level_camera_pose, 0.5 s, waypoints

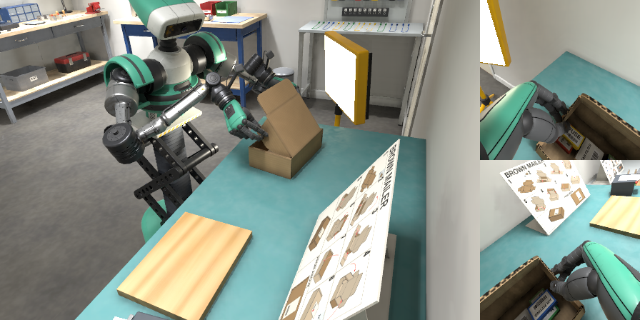R 44 482 933, 73 68 2, -6 9 -99, 4, tips 16 37 125, 25 58 128, 6 53 125, -10 43 56, -22 42 51. L 171 485 1116, 19 68 -70, -93 -11 -35, 6, tips 16 -35 125, 24 -59 127, 6 -53 126, -10 -43 56, -22 -42 51. Base. Camera 616, -3 53 85, 100 5 0
R511621483573568502494509401004t500500500i500500500m500500500r500500500l500500500 L543621529519568430407489465006t500500500i500500500m500500500r500500500l500500500 B500500500

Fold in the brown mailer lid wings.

R511621484573568504496510401014t500494500i499510501m500508500r500499501l501500500 L543622529518569430407489466018t500507500i500493499m500491500r500501501l501500500
